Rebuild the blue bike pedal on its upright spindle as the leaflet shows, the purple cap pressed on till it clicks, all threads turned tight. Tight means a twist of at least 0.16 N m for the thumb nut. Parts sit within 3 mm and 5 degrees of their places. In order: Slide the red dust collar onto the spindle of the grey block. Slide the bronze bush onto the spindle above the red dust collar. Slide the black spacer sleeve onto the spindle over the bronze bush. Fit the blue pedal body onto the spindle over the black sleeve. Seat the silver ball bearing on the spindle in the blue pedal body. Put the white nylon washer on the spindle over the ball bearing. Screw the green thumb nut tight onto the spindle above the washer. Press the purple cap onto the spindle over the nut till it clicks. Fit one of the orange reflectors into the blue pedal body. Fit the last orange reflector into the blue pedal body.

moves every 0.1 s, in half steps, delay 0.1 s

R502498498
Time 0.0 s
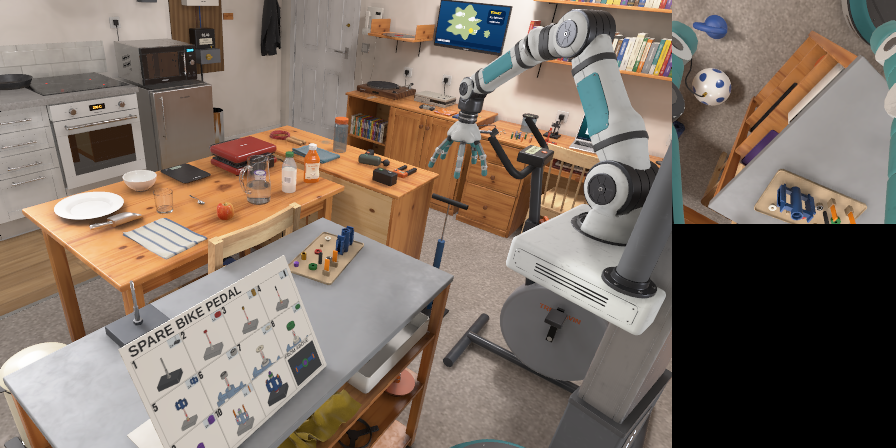C528 R609634612500600500422500437158t500410647i585472647m553573647r447573647l415472647e639521529

R499496488500498500500
R495494471500496500500
R486488446502490502500
R477482419502484502500
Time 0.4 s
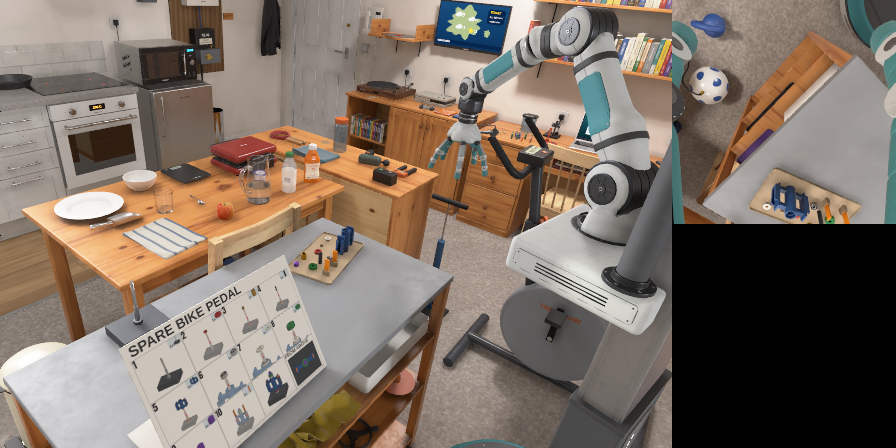C528 R608633609500600500424500435158t500410647i585472647m553573647r447573647l415472647e639520527

R473478398502480502500
R472478392502478502500
R472480392502476504500
R472480394502474504500
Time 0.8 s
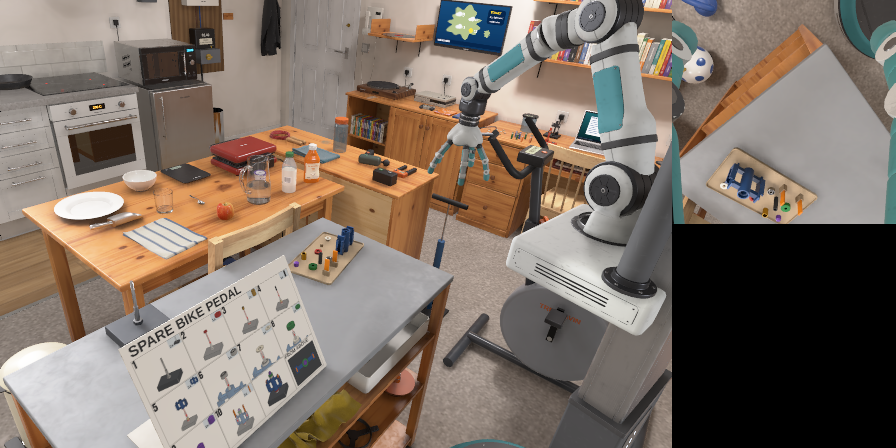C528 R602629587498600502435500424158t500410647i585472647m553573647r447573647l415472647e641511512

R472478394502474502500
R472478394502474502500
R472478394502474504500
R472478394502472504500
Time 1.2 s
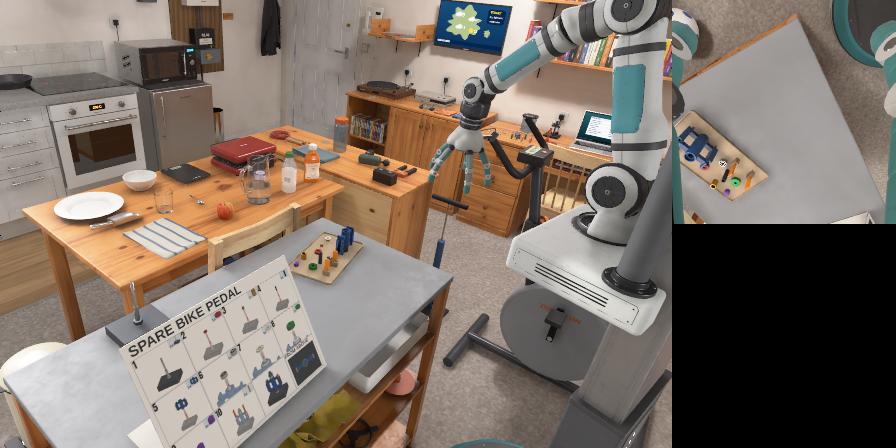C528 R596625567496600504449501414158t500410647i585472647m553573647r447573647l415472647e645504495

R472478394504472502500
R472480394504474502500
R472480394502474502500
R472478394502474502500
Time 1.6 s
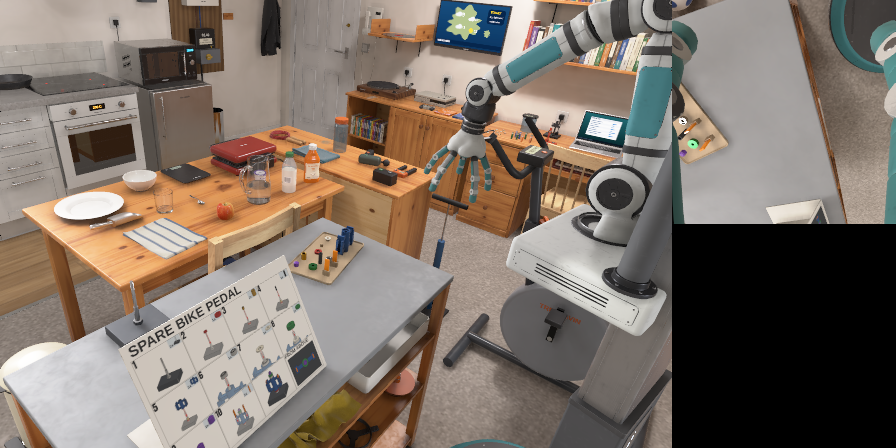C528 R589621541493600506469504405158t500410647i585472647m553573647r447573647l415472647e654502481

R472478396502474502500
R472478396502476502500
R471478398502478502500
R473480400502480502500
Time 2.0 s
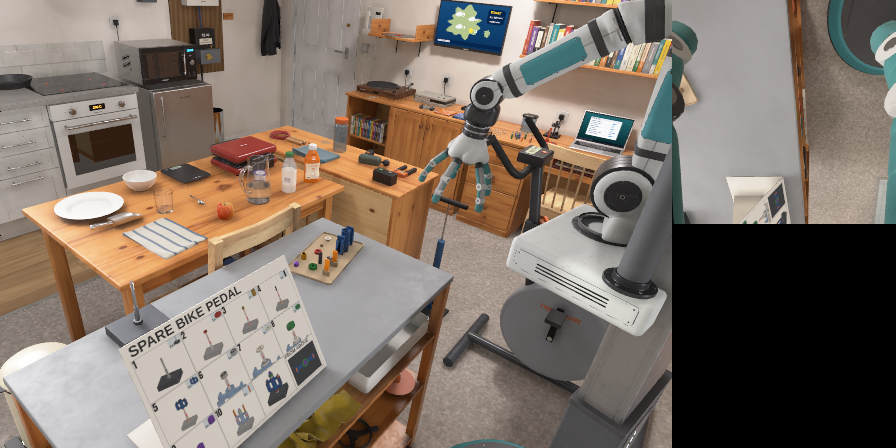C528 R583617521491599507485506401158t500410647i585472647m553573647r447573647l415472647e664502473

R477482417502484502500
R484488442500488502500
R491492469
R497496490498498500500
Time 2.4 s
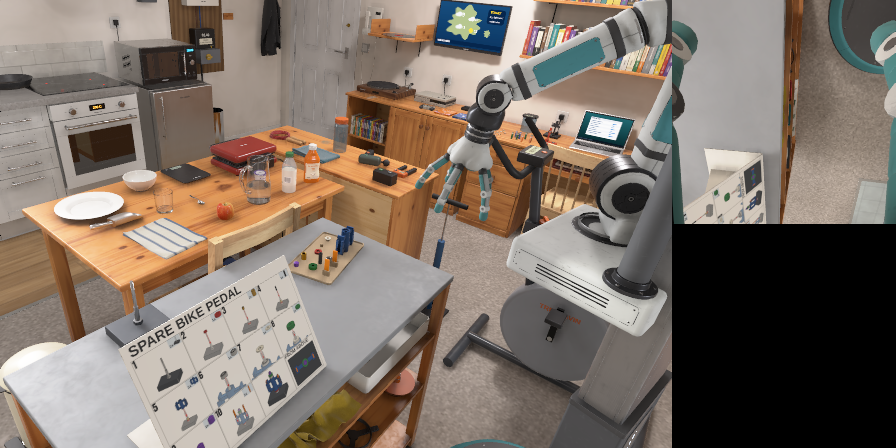C528 R578613503489599508498508400158t500410647i585472647m553573647r447573647l415472647e671502472

hold
hold
hold
hold
hold
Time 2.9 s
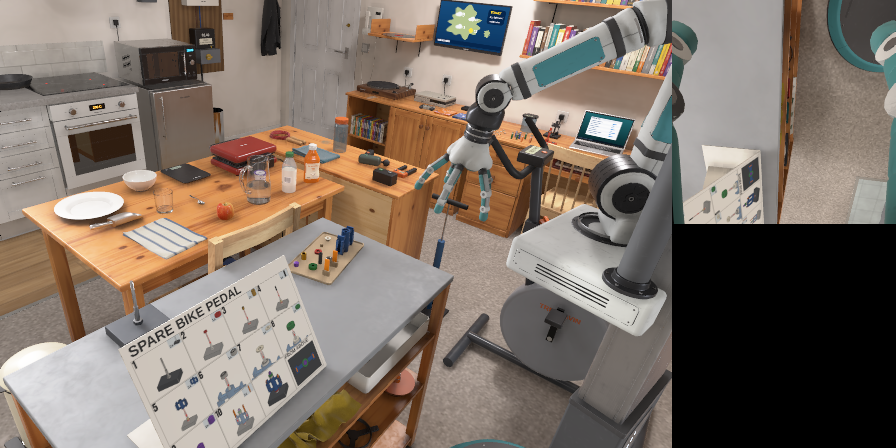C528 R577613502489599508499508400158t500410647i585472647m553573647r447573647l415472647e671502473

R504498502
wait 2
R502498502
Ri502499499l498499499
Ri510497495l490497495
Ri519494489l481494490
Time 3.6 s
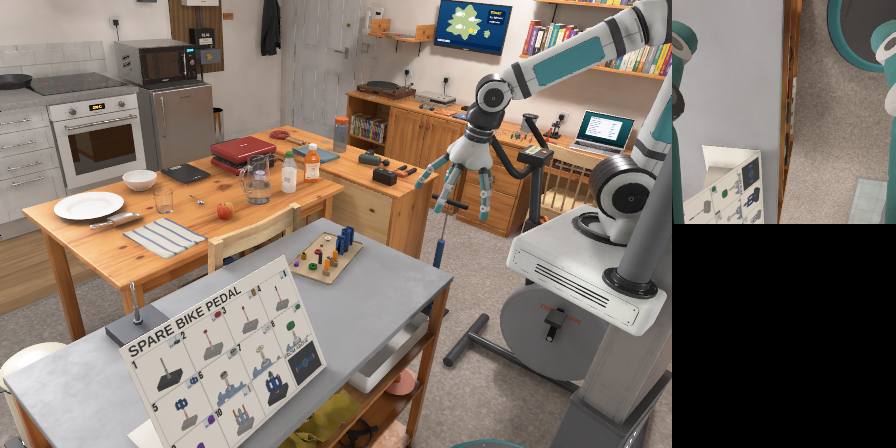C528 R578613502489599508499507400158t500410647i586472646m553573647r447573647l414472646e671502473

Ri518494489l482494489
Ri516495489l483494487
Ri512496491
Rl491497492
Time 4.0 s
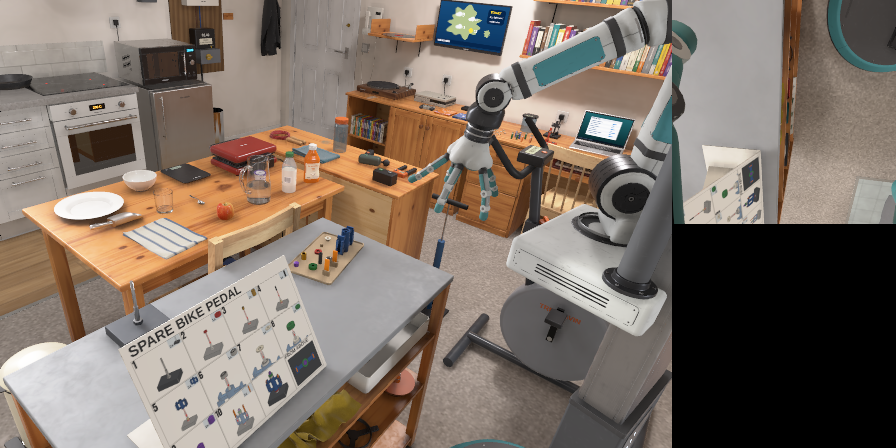C528 R578613502489599508499507400158t500410647i608465634m553573647r447573647l394465636e671502473

hold
Rl496499496
Rl498500498 B504504505
B513512518
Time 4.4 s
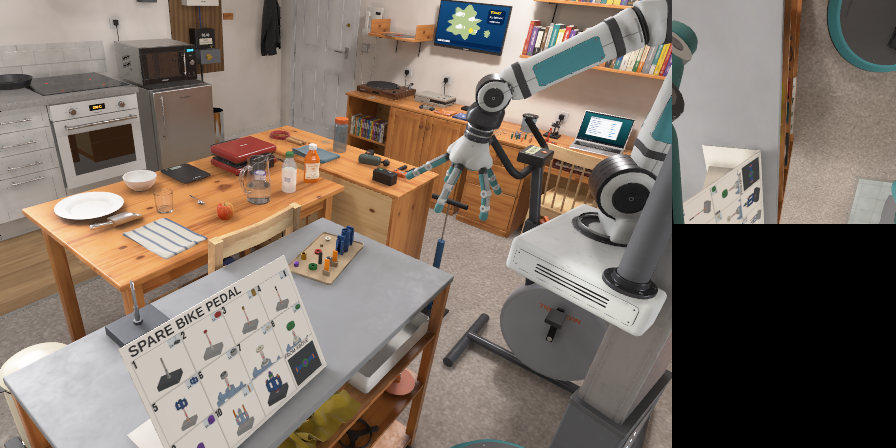C528 R578613502489599508499507400158t500410647i613463629m553573647r447573647l388463630e671502473

B524524535
B532533547
B535537552
B533535549
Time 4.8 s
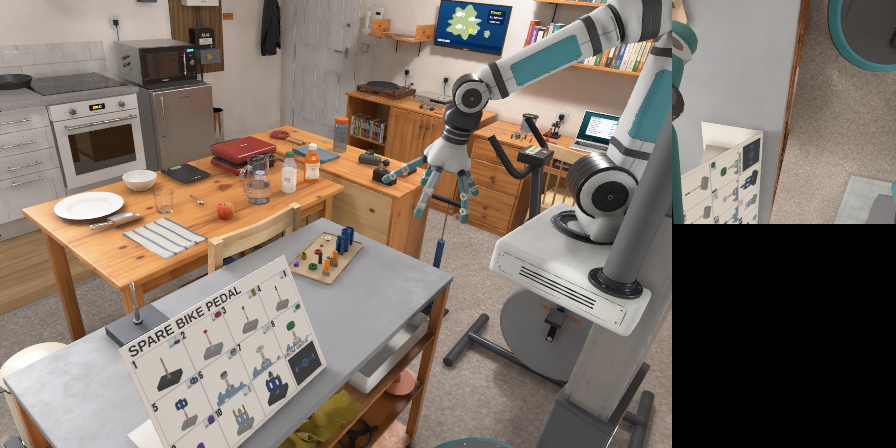C528 R559613494488599506510507401158t500410647i613463629m553573647r447573647l387463629e657502474

B527528540
B516516524
hold
hold
